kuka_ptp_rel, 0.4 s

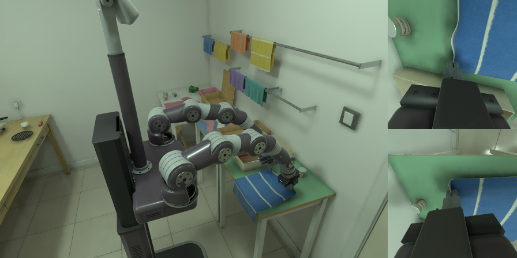R joints -11 78 12 46 0 25 90, 652 -79 44, 32 6 -95, -93 -17 -32, 2. L joints -9 79 9 50 0 24 -89, 647 92 41, 30 -5 -95, -94 15 -31, 2. Torso joints 789. Base. Camera -22 -773 927, 22 84 -50, 96 -29 -6

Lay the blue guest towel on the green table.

R: PTP_REL {A1 0.18, A2 2.73, A3 -1.86, A4 -2.92, A5 0.58, A6 2.54, A7 -0.77}
R: GRIP(3.4)
L: PTP_REL {A1 0.13, A2 2.37, A3 -1.53, A4 -2.79, A5 0.33, A6 2.32, A7 -0.46}
L: GRIP(3.4)
